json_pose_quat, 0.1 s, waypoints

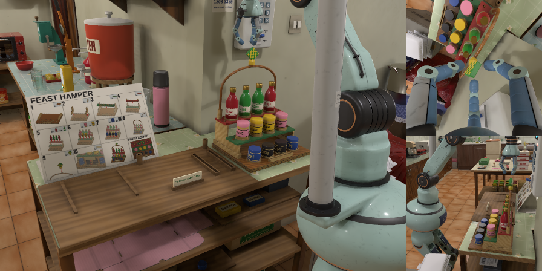R 553 -122 439, -1 -6 -100, 100 -5 -1, 39, tips 0 -28 146, 24 14 146, -24 14 147. Base. Camera -483 810 634, 75 -53 -40, -56 -82 3
{"arm": {"position": [0.553, -0.122, 0.439], "rotation": [0.019, 0.723, 0.690, -0.026], "gripper": 0.039, "thumb": [0.000, -0.028, 0.146], "index": [0.024, 0.014, 0.146], "middle": [-0.024, 0.014, 0.147]}, "base": [0.000, 0.000, 0.000]}

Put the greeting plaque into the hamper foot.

{"arm": {"position": [0.514, -0.041, 0.391], "rotation": [0.015, 0.662, 0.749, -0.022], "gripper": 0.041, "index": [0.024, 0.014, 0.147]}, "base": [0.000, -0.001, 0.000]}
